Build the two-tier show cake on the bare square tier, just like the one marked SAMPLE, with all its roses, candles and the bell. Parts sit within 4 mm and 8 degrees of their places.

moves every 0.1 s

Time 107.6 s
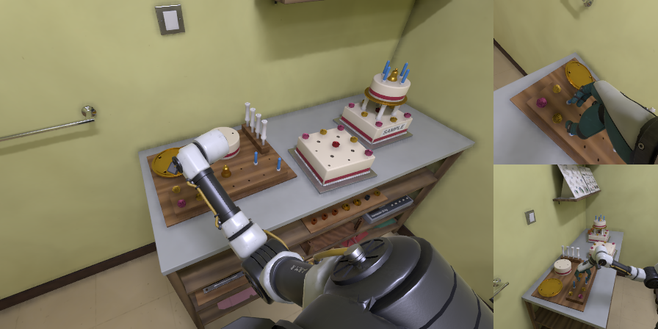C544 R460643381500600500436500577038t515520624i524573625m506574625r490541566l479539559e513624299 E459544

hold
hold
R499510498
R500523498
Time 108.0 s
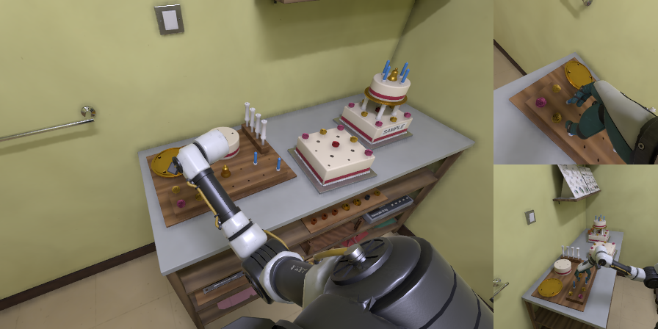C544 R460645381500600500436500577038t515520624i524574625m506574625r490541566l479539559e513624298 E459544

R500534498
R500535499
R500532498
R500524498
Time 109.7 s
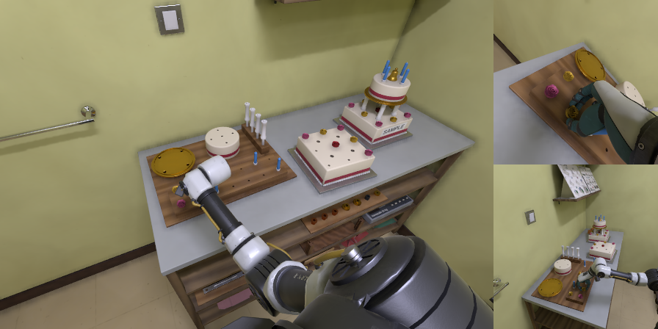C544 R460665381500600500436500577023t515526624i524564626m506564625r490541566l479539559e515627294 E459544

Rm500495500
Rm500495500
Rt500501500i500498500m500500499
Rt500506499i499495499m500498499r500500499
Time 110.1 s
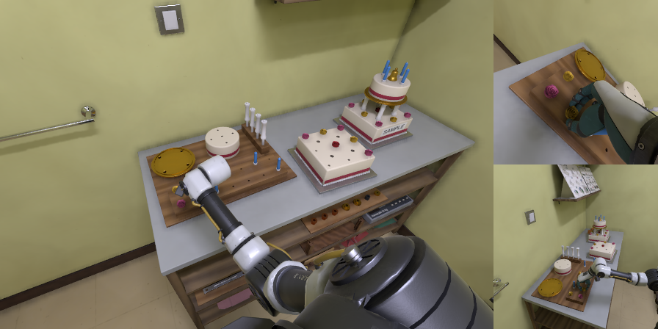C544 R460665381500600500436500577022t515524624i524564626m506560626r490541566l479539559e515627294 E459544

Rt501511498i499493498m500497498r500500497l500500498
Rt501511498m500496498
R500497498i499495498r500500497l501500497
R500490498i499494499m500495499r500500497
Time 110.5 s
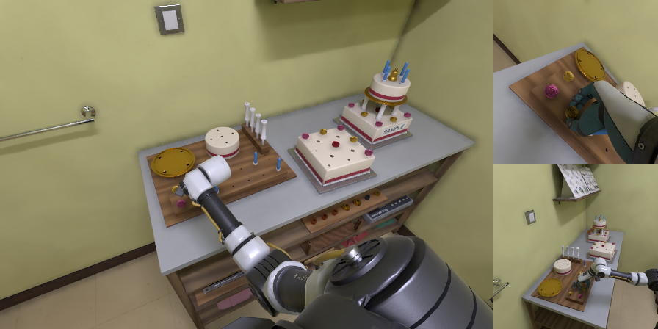C544 R460665381500600500436500577020t515526624i524562625m506560625r490541563l479539557e515627294 E459544

R500480499l501501498
R501466500r500500497l500500498
R504455502500501500500
R511451507500503500500i499494498r500500497l500500498
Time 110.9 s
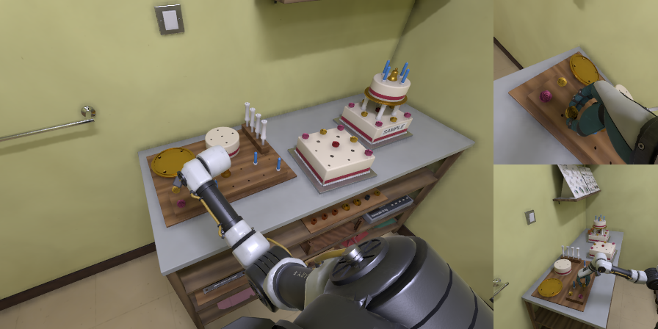C544 R460656381500600500436500577020t515526624i524562626m506560625r490541560l479540555e515625296 E459544

R519451513500506500500
R528456519500508500500t501512497i499493497m499495497r500501498l500501498
R535462523500510500500t501510498i499494498m500496498
R540470526500512500500r499501498
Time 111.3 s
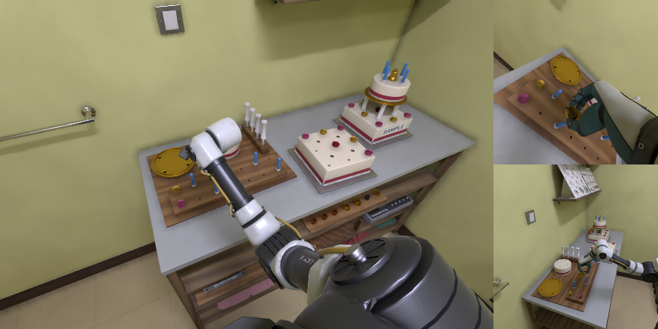C544 R469638388500600500444499583019t515526624i524562625m506559625r490541558l479540552e522621306 E459544

R542477526499513500500r499501499l500501499
R545482526500513500500
R547485526500513499500
R549490525500514499500r500501499l500501499
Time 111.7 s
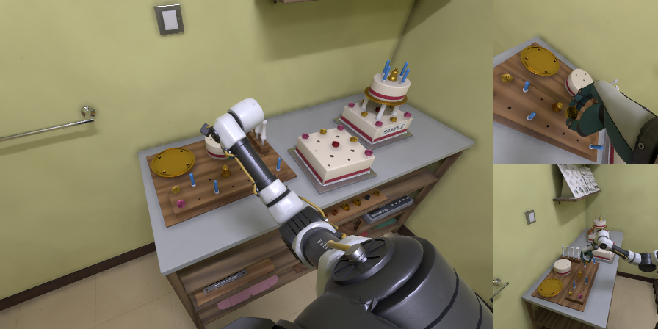C544 R487629398500600500459500591020t515526624i524562626m507559625r490542556l478541551e535615315 E459544

R549492525500514500500
R549495523501514500500
R551497522501514500500
R551499520500514500500
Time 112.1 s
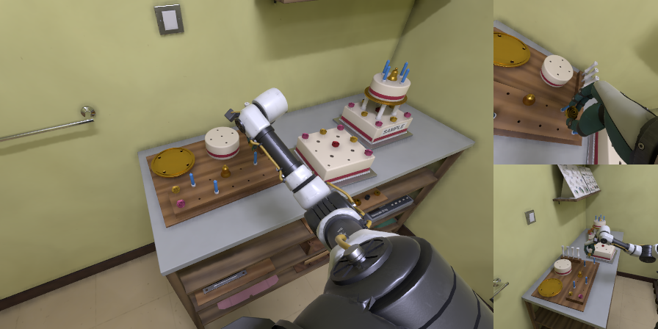C544 R510627410500600500481500598020t515526624i524562626m507559625r490543556l478542551e549608319 E459544

R551501519500514500500
R551503518500514499500
R551504517501514499500
R552505516501514499500
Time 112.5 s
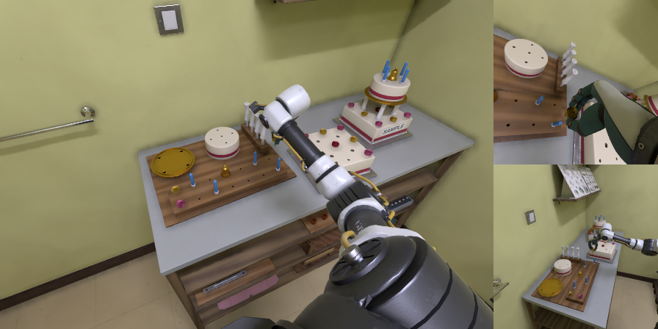C544 R530629418500600500500500600020t515526624i524562626m507559625r490543556l478542551e559602321 E459544

R553507514501514500500
R552509513500514500500
R553511511500514500500
R550513510500513499500t501511497
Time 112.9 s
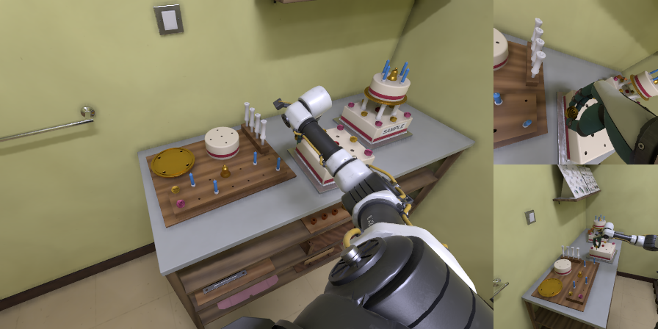C544 R552633424499600499520501598020t515526624i524562626m507559625r490543556l478542551e565597321 E459544

R547514508501512499500t501513497
R538516506501510499500t501514496i498493498m499495498
R527515503501507499500t501515496
R513510501t501514496
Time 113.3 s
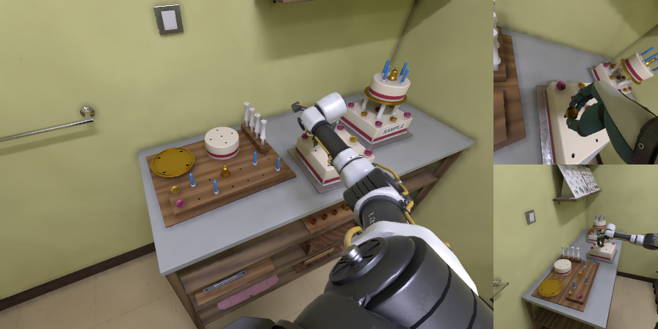C544 R567639427500600500533500594019t515527624i524562626m506560625r490543556l478542551e565595322 E459544

R504503499500501500500t501512497i499493498m500495498
Rt501509498i499494498m500496499r500501500
hold
Rt500509498
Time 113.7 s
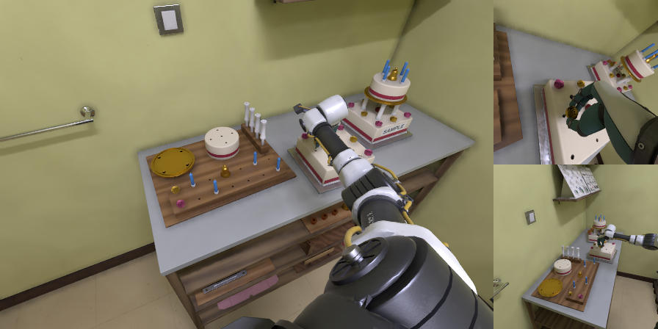C544 R570641427500600500534500594019t515527624i524563626m506560625r490543556l478542551e564595322 E459544

hold
hold
R500498498
R502498498
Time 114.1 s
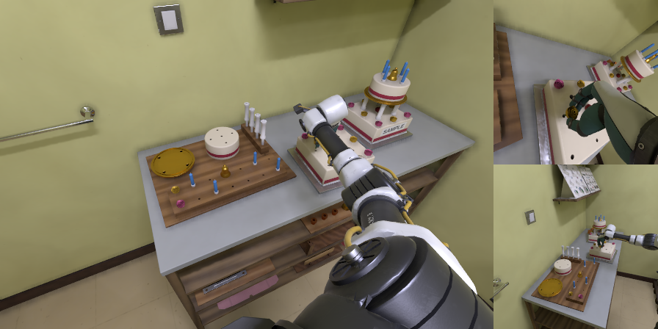C544 R570641427500600500534500594019t515527624i524562626m506560626r490543556l478542551e564595322 E459544

R503499498
R501501498
R500503498
R499504499
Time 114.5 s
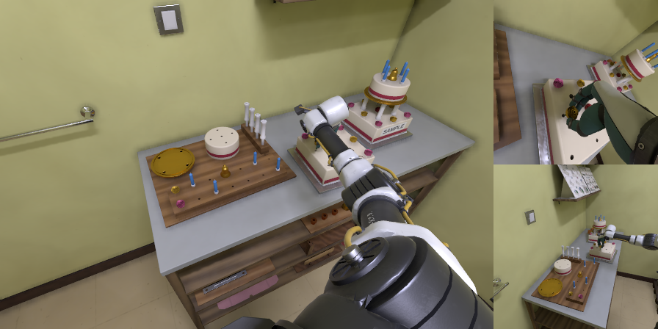C544 R570643427500600500534500594019t515527624i524562626m506560626r490543556l478542551e564595322 E459544

R499504499
R499504498
R500504498
R500504498
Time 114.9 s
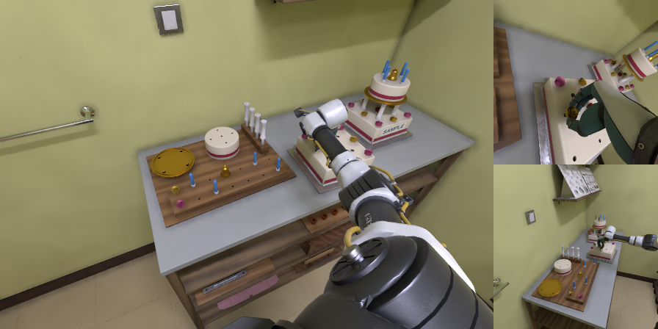C544 R570645428500600500534500594019t515527624i524562626m506560626r490543556l478542551e563596323 E459544

R499504498
R499504498
R499504498
R500504498
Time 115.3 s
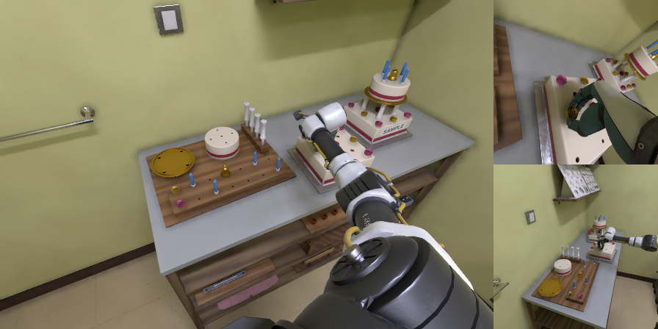C544 R570648428500600500534500594019t515527624i524562626m506560626r490543556l478542551e562597323 E459544

R500504498
R500504498
R499503498
hold
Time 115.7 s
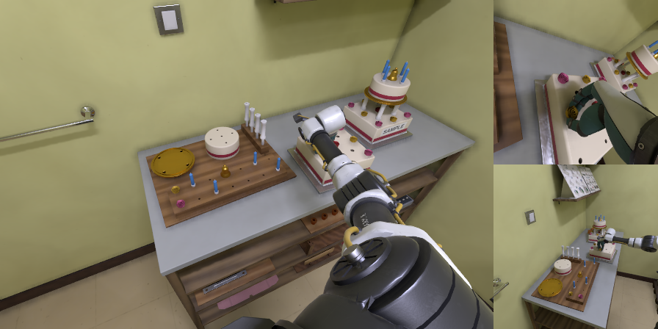C544 R570650428500600500534500594020t515526624i524562626m506560626r490543556l478542551e561598323 E459544

hold
Rt500508498i500496499m500497499
R500499498t500502500i500499500m500499500
Rt500499500i500501500m500501500
Rt500497500i499504500m500504500
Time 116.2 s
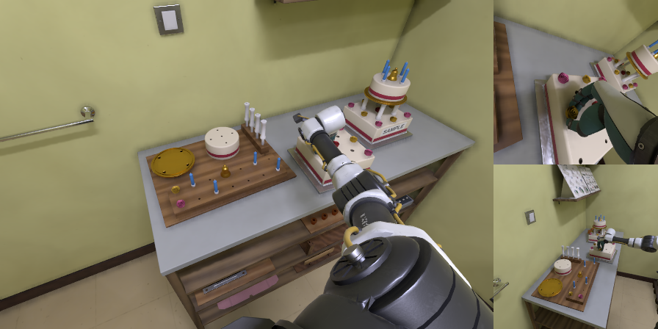C544 R570650428500600500534500594022t515525624i524563626m506560626r490543556l478542551e560598323 E459544

Rt500495500i500507500m500507500
Rt500493500i500509500m500512500r500499502l500499501
Ri500509500m500511500r500498506l501498505
Rt500497500i500507500m500509500r500498504l501497505
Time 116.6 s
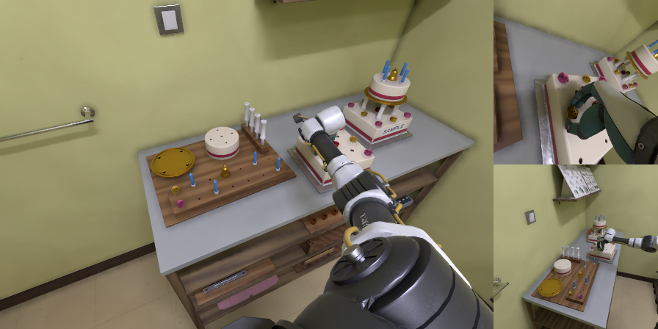C544 R570650428500600500534500594037t515519624i524571625m506571625r490542558l478541552e560598323 E459544

R499497498t500503500i500505500r500498506l501498506
R499489498m501503500r500499505l500500503
R499478498i500502500r500499505l500500504
R497463497500499500500t500501500i500500499m500500499r500500502l500500502
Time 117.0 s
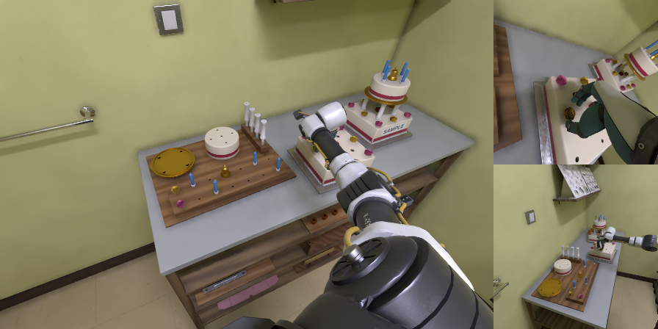C544 R570645427500600500534500594039t515522624i524576625m507576625r490540565l478539559e562597322 E459544

R492454494500497500500t500499500i500499500m500499500r500500501
R480453489500493500500t500498500i500498500m500498500
R468458484500489500500
R458469480500485500500
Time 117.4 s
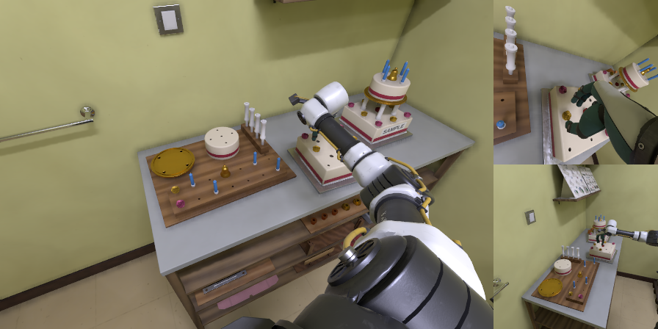C544 R561628423501600500524499597039t515520624i524574625m507574625r490540566l478539559e572591320 E459544

R452480478500482500500
R447489476499481501500
R446495476499481501500
R446500476499481501500
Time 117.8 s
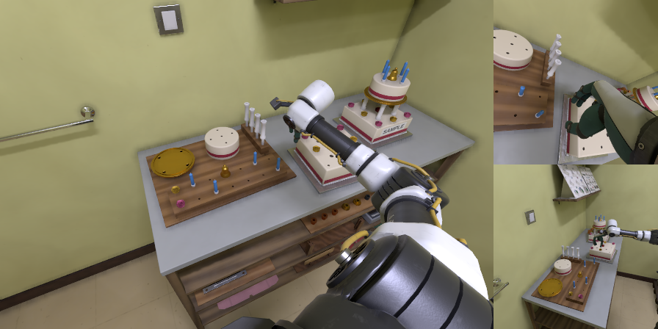C544 R543625416501600500501500600039t515520624i524574625m507574625r490540566l478539559e577590318 E459544

R447504476500481501500
R448506477500481501500
R448508477500481500500
R448509477500482500500
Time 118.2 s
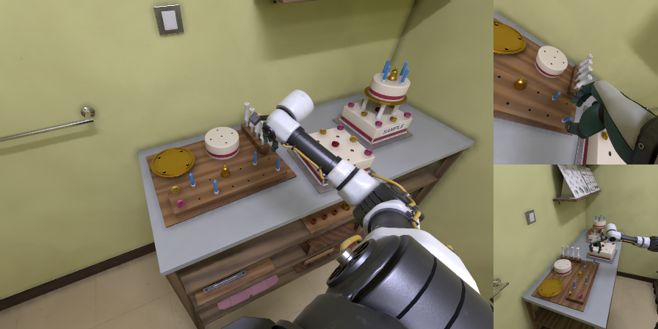C544 R519628405501600500471500596039t515520624i524574625m507574625r490540566l478539559e570600316 E459544

R448511477500482500500
R449512478499482500500
R449514477499482500500
R449515477500482500500
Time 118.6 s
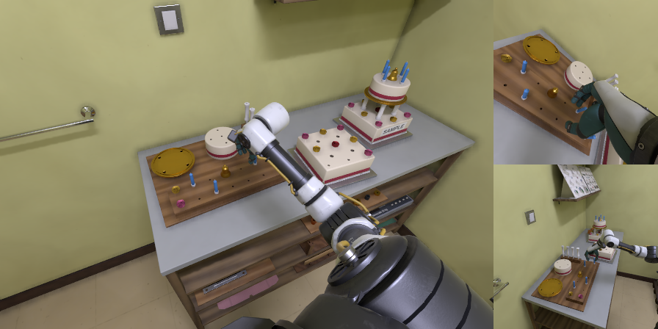C544 R501633398501600500451501587039t515520624i524574625m507574625r490540566l478539559e554612313 E459544

R450516477500482501500
R451516478500482501500
R451517477500482500500
R451517478500483500500
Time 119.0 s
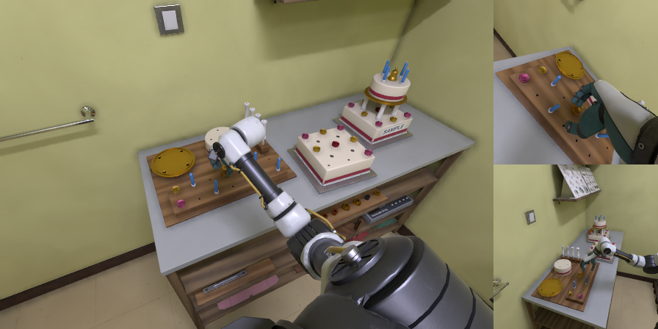C544 R481640389500600500430500572039t515520624i524574625m507574625r490540566l478539559e537620308 E459544

R450519477500483500500
R452519478500483500500
R453520478500483500500
R454520479500483501500
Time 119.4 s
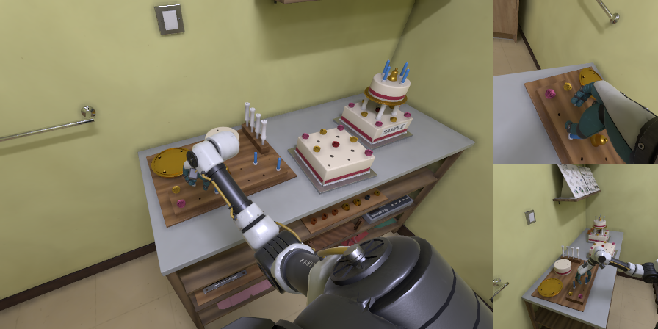C544 R459650379501600500413501550039t515520624i524574625m507574625r490540566l478539559e520623303 E459544

R456521479500484501500
R464519482501487500500
R473515487501491500500
R486508493
